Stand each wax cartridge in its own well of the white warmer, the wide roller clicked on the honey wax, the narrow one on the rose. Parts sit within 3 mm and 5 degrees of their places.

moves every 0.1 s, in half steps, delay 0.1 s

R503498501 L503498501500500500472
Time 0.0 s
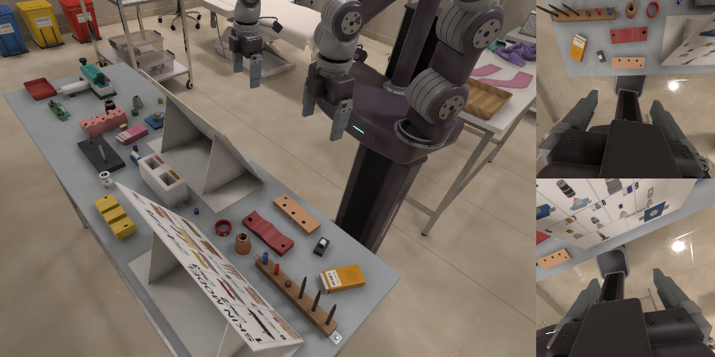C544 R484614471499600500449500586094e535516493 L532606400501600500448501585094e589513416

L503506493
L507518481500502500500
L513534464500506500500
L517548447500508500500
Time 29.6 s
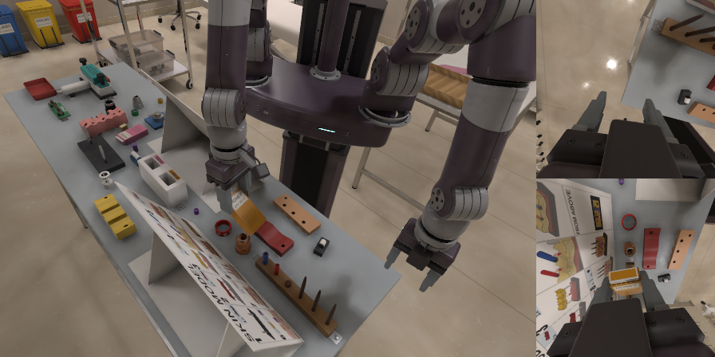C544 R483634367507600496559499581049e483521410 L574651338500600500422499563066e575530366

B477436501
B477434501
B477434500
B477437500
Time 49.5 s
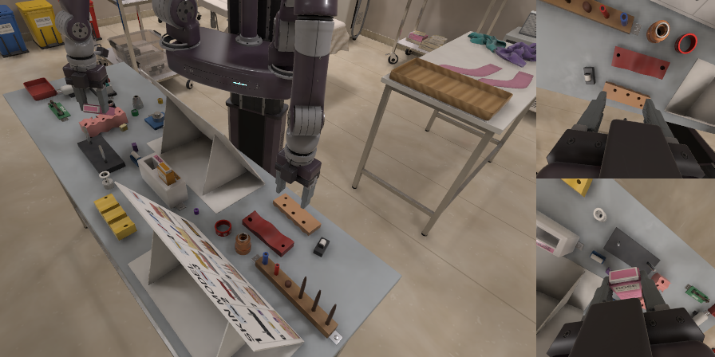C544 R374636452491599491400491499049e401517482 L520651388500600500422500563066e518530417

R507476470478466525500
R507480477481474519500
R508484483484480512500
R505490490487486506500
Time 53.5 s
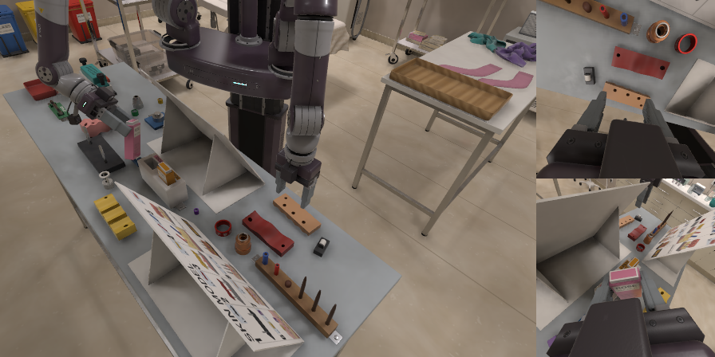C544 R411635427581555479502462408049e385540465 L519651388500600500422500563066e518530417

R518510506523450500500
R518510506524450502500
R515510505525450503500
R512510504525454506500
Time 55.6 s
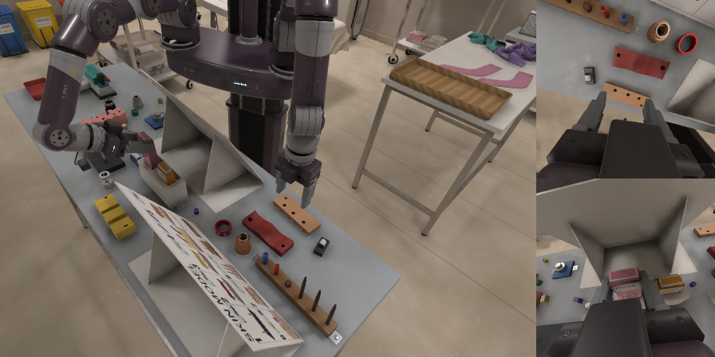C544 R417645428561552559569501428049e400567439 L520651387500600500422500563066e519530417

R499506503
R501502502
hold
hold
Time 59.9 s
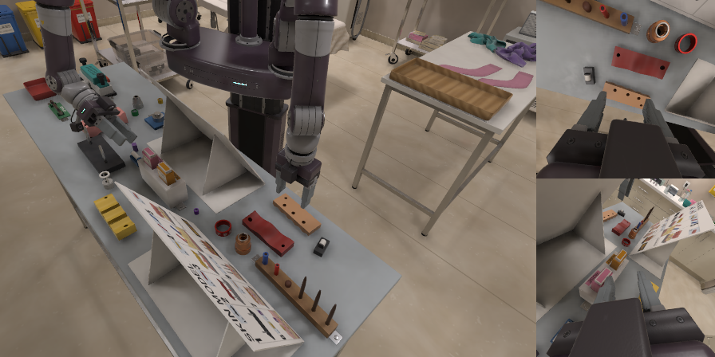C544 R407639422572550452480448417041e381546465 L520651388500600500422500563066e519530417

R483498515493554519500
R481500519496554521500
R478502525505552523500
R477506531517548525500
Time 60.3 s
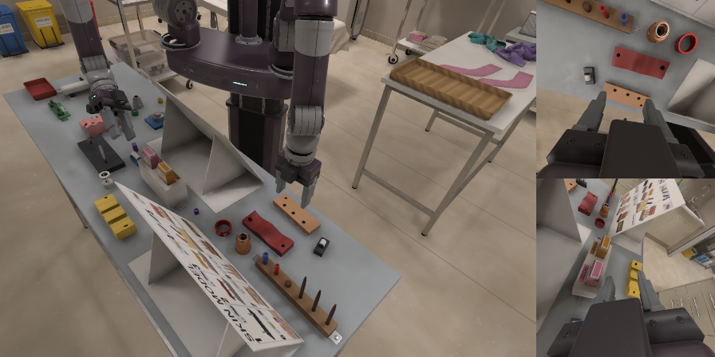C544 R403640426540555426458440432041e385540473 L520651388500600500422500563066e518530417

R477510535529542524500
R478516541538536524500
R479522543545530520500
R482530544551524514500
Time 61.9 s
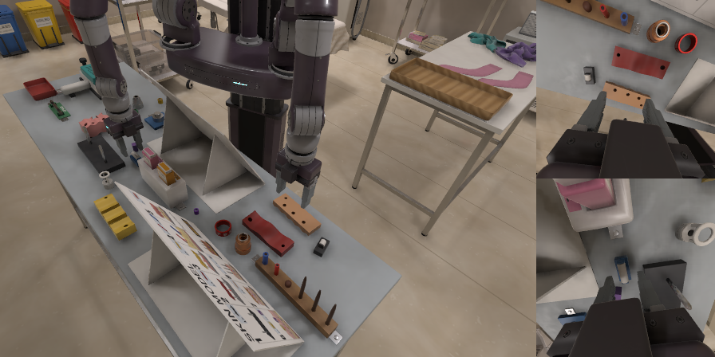C544 R394673450500600501428500430041e398546458 L520651388500600500422500563066e519530417

hold
hold
hold
R500500500
hold
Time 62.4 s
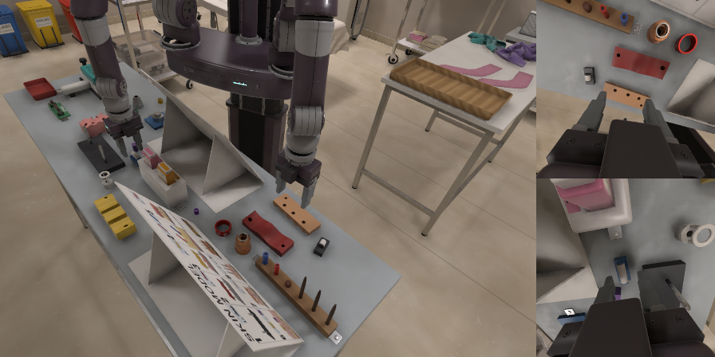C544 R393673450500600501429500430041e398546458 L520651387500600500422500563066e519530417

hold
R505504501
R508510502
R508520502
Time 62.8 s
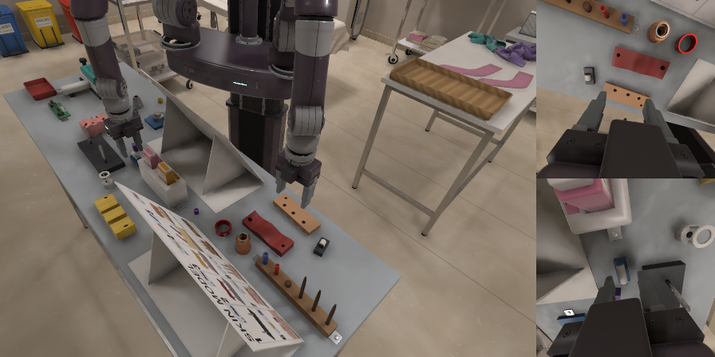C544 R394673449500600501429500430041e399547457 L520651387500600500422500563066e519530417

R508528502497498499500
R507530503
R501526502
R499520503
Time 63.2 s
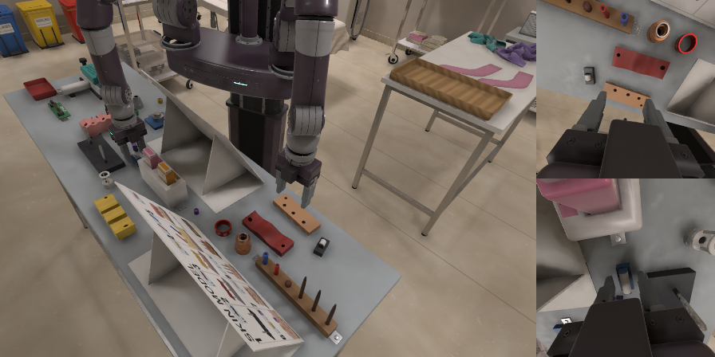C544 R395679449500600500429500429041e400552457 L520651388500600500422500563066e519530417

R499514503
hold
hold
hold
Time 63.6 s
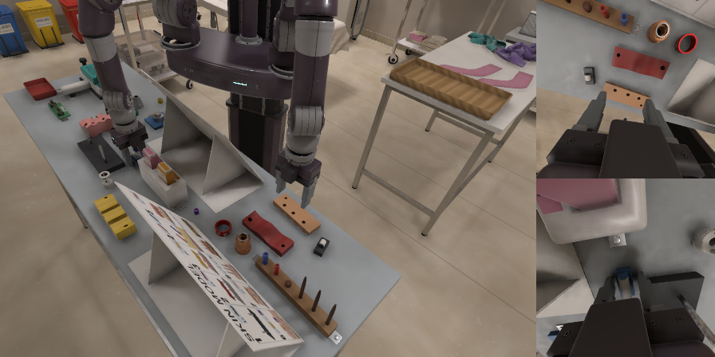C544 R395683450500600500429500429041e399556457 L520651388500600500422500563066e519530417

R501498502500500500460
hold
hold
hold
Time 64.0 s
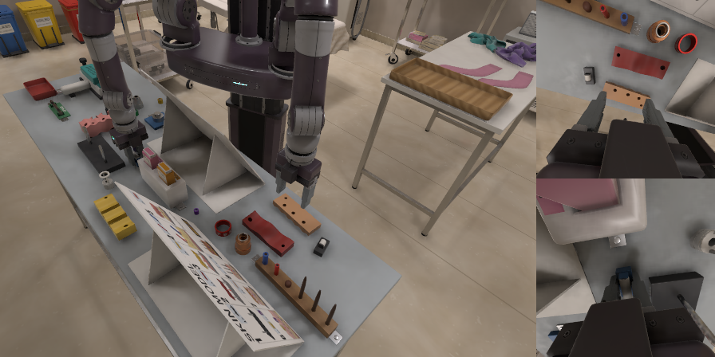C544 R395682449500600500429500429024e400556457 L520651388500600500422500563066e519530417

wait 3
Re495500489
Re492500486
Re488498480
Re484498474
Re484498474
Re483498473
Re484498470
hold
hold
R500498500
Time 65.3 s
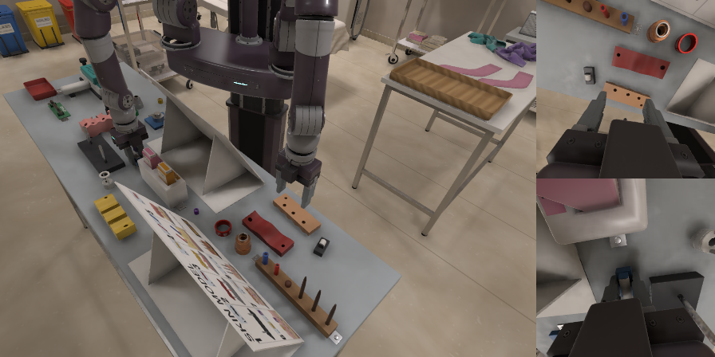C544 R395682450500600500429500429025e397555454 L520651388500600500422500563066e519530417

R502482503
R500464504
R500440500
R503418498
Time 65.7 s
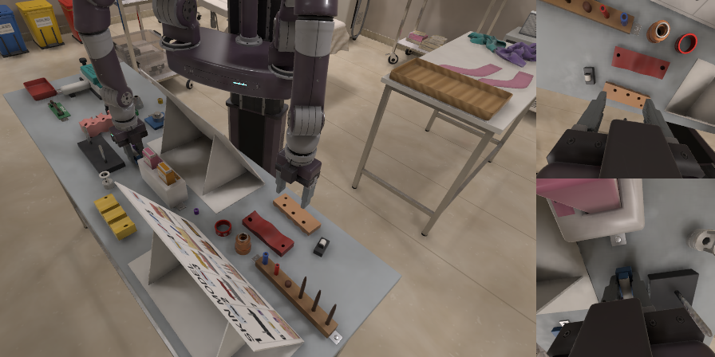C544 R395679450500600499429500429025e398552455 L520651388500600500422500563066e519530417

R511404491
R519398481
R532398469502502499500
R544406457
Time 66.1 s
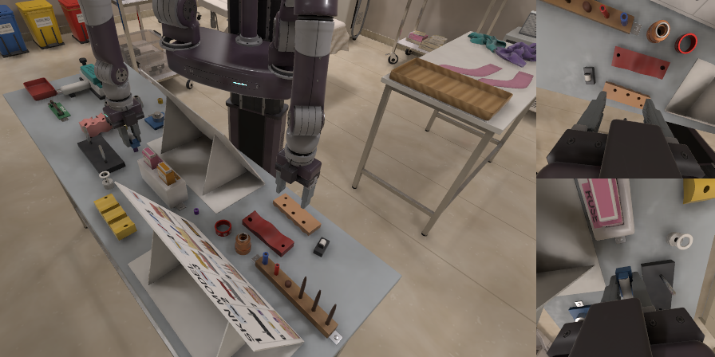C544 R397659447499600499429499429025e405533462 L520651388500600500422500563066e518530417

R557426444
R569450430
R576478421
R578498420
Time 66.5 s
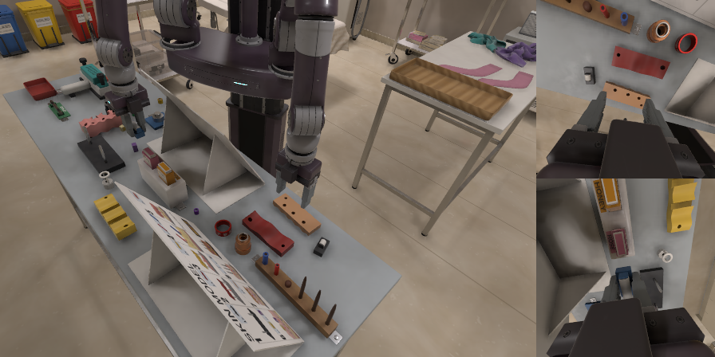C544 R409643435499600500428499430025e417523465 L520651388500600500422500563066e518530417

R574502425499502498500
R569500432
R555506448
R542514458
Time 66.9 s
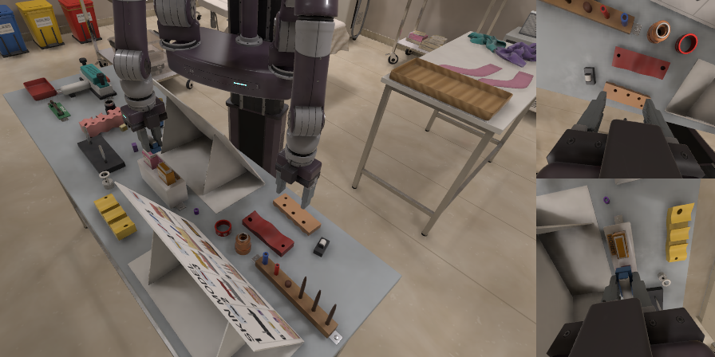C544 R425643419499600501428500431025e427527457 L520651387500600500422500563066e518530417

R527520474
R513520487
R504514495
hold
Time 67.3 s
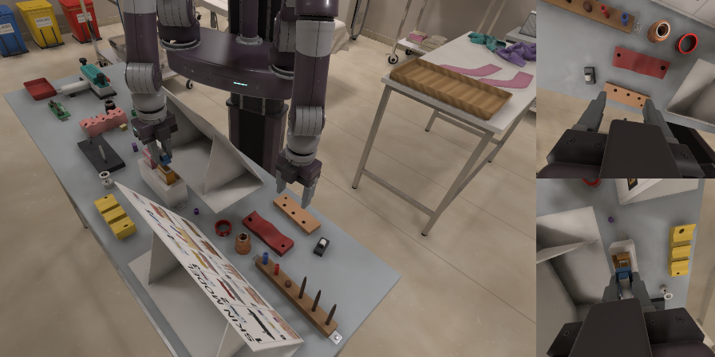C544 R432646412500600500428500431025e431532453 L520651387500600500422500563066e518530417

R499500503
hold
hold
R499500503
R499504503499502498500
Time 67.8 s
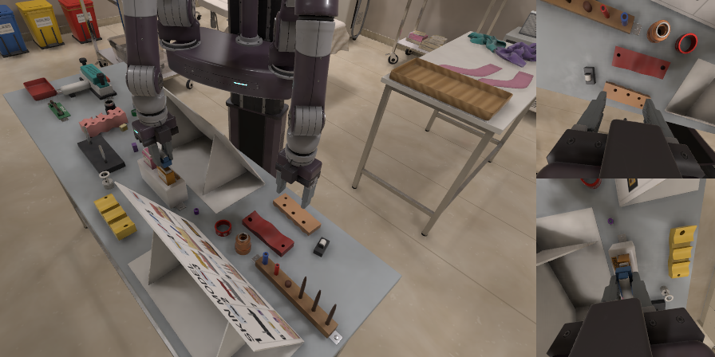C544 R432647412500600500428500431025e431533452 L520651387500600500422500563066e519530417

R499508503
R498510501
R500514500497500499500
R501516502
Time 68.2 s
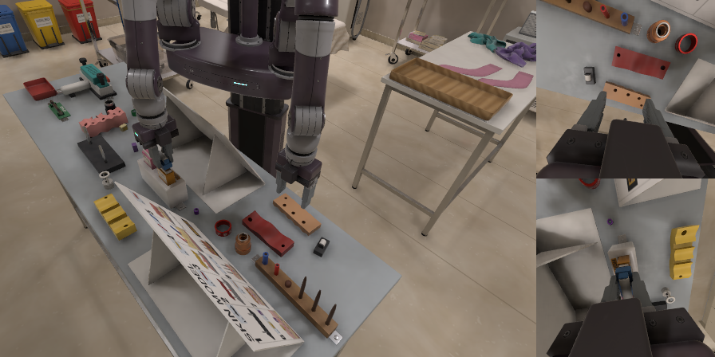C544 R432649411501600500427500432025e431534451 L520651387500600500422500563066e519530417

R499516503
R499516503
R499518503
R499522503
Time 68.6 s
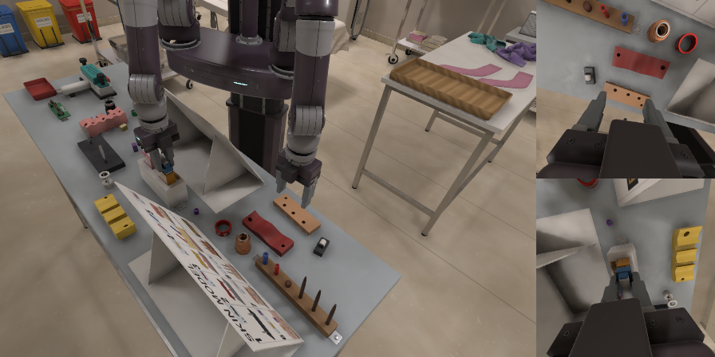C544 R432652411501600499427500432025e431536450 L520651388500600500422500563066e519530417

R499522503
R499518503
R499518503
hold
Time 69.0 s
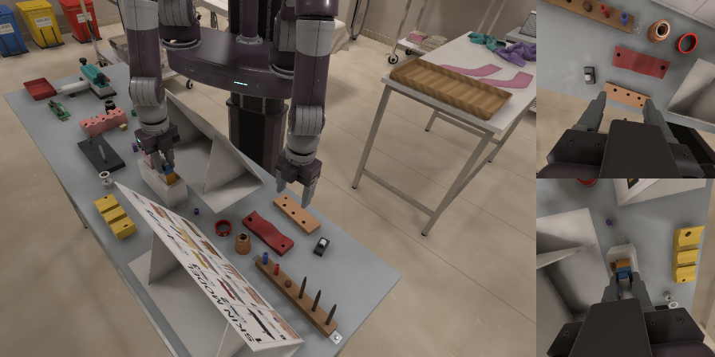C544 R432654411500600499427500432025e431537449 L520651388500600500422500563066e518530417

R499512503
R499506503
R499504503
hold
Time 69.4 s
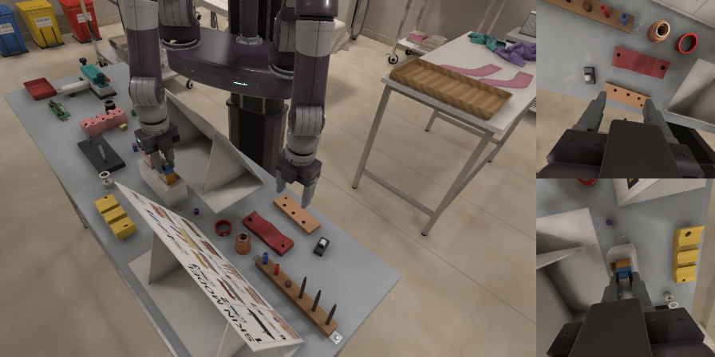C544 R432654411501600499427500432025e431537449 L520651387500600500422500563066e518530417

hold
R499498503
hold
hold
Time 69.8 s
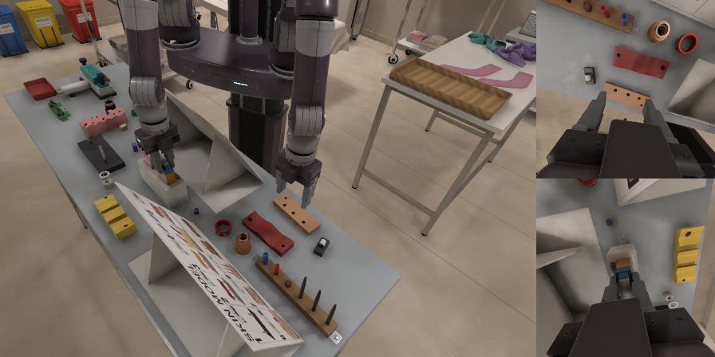C544 R432654412501600499427500432025e431537449 L520651387500600500422500563066e518530417

hold
R499498503500500500521
hold
hold
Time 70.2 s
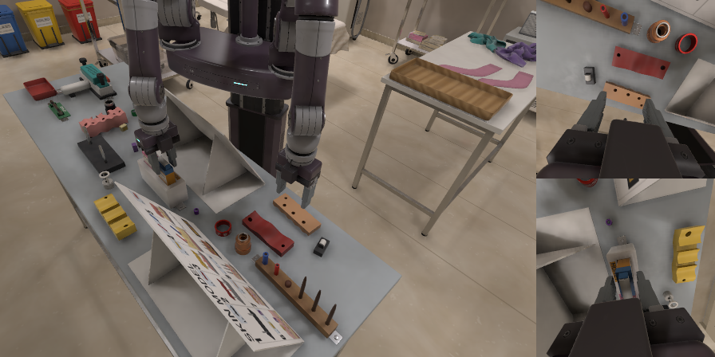C544 R432654411501600499427500432046e431537449 L520651387500600500422500563066e519530417

hold
hold
R499490503
R499476503
R498450504
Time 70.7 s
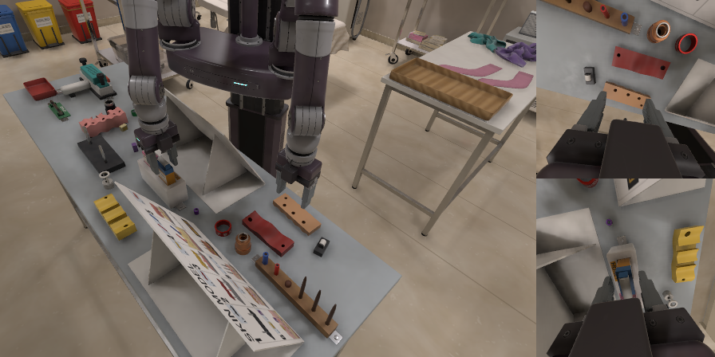C544 R432652411501600499427500432046e431537450 L520651387500600500422500563066e519530417

R495422508
R481410526
R460414553 L499498503500500500475
R443426572 L505502497
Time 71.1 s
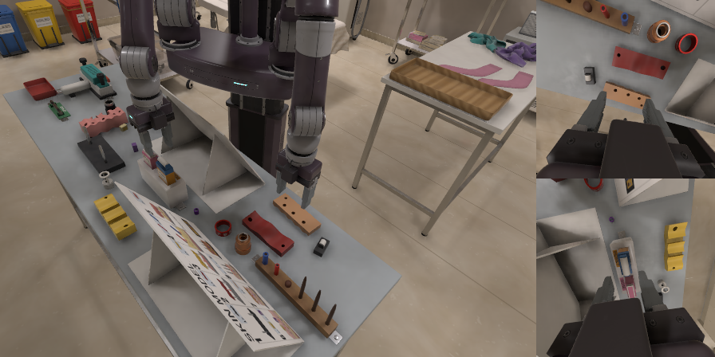C544 R429636415501600499427500431046e430526458 L520651387499600500422499563066e519530417

R435436582 L516508488500498500500
R433446586502500499500 L532518476499496498500
R432450588 L548530464499494498500
R430452589 L557544456500494500500
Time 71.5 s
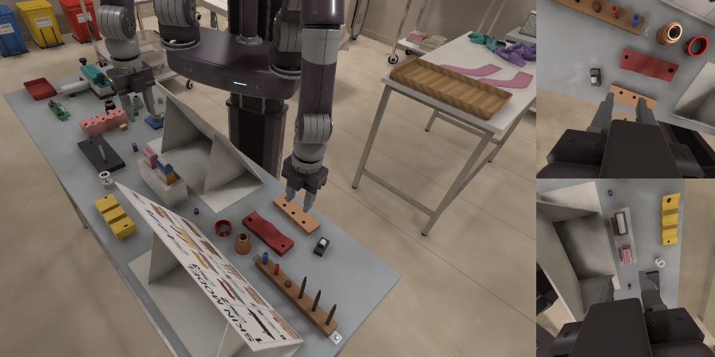C544 R415623432502600498427500431046e423513475 L525654383500600500421500561041e521533415

R432456588 L561554451497494499500
R438466580 L556554457497494499500
R445474571 L545552466497494499500
R459482556 L530542477
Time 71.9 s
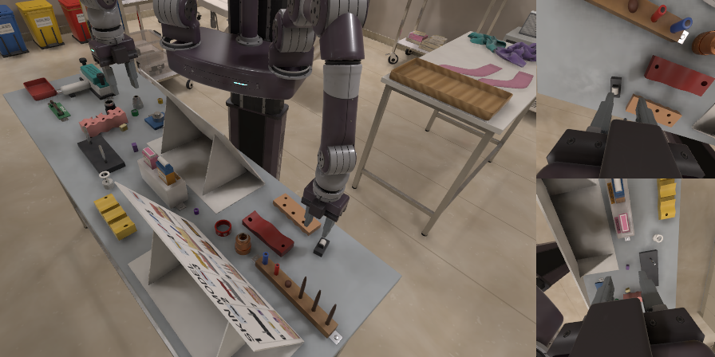C544 R402615449502600498427500431046e421507492 L537666374499600501418499557041e529546408

R470488539 L518530487
R481494523e500492507 L510516494
R491498512e496494498
L499500503
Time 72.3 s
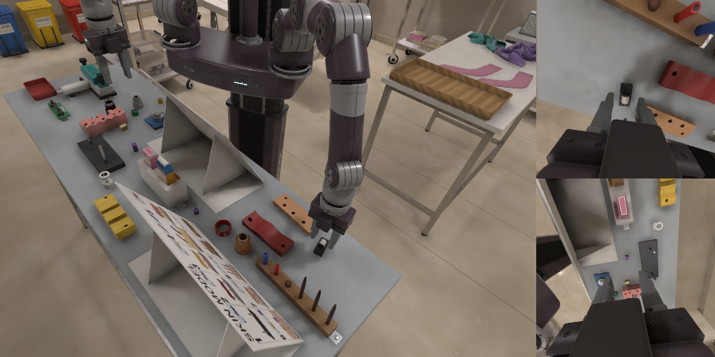C544 R396612456501600499427500431046e421505498 L541671371499600500418500557041e533553405

hold
hold
hold
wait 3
Re506510510 L500504504500496500500
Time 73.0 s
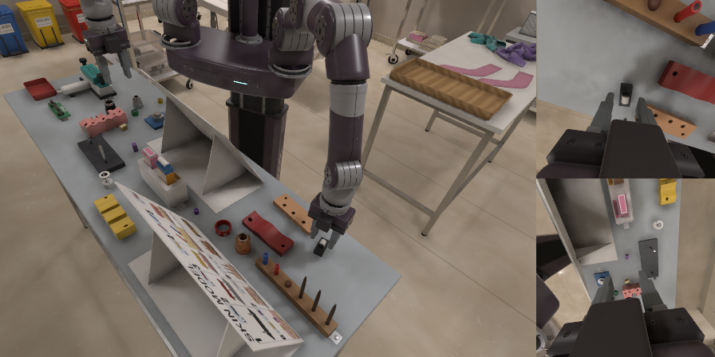C544 R396613456501600499427500432046e420504497 L541672371500600500418500557041e533553405

L503514510502492499500
R500498504 L506524513502490499500
L506532510500490500500
L502536508
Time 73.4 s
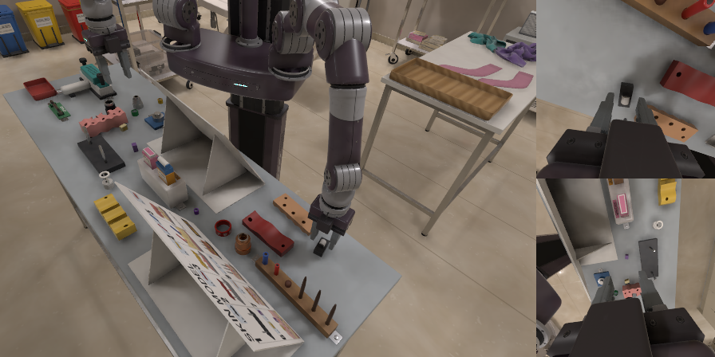C544 R396612456501600499427500432046e421506499 L541675372500600501415500553041e533556404

L500532504
L499524503499500498500
L499514503
L499506503
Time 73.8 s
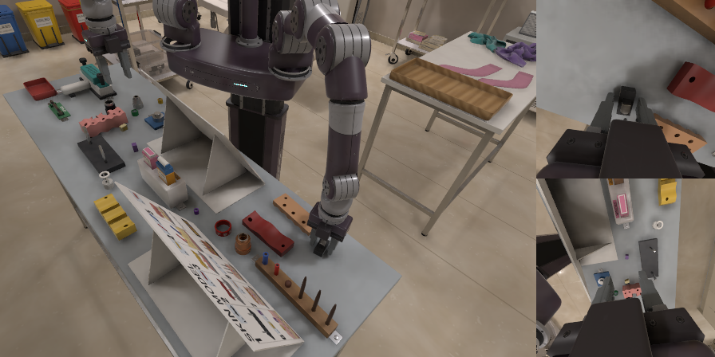C544 R396613456501600499427500432046e421506498 L542682373500600501414500551041e534562403

hold
hold
L499498503500500500460
hold
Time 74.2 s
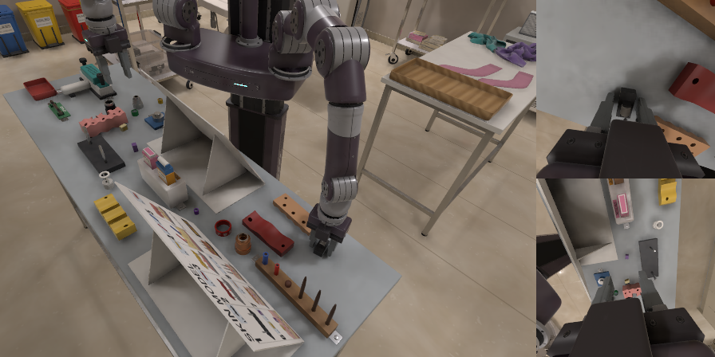C544 R396613456501600499427500432046e421506499 L542683373500600500414500551041e534563403

hold
hold
L498494501
L496478498
L490458495
